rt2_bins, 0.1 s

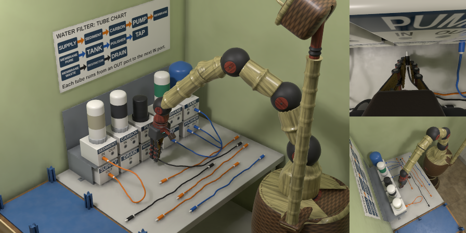R 688 77 53, 17 -3 -99, -14 -99 0, 12. Camera -545 1661 1418, 50 -70 -50, -81 -58 0

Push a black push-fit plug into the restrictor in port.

0 133 128 128 128 128 128 255
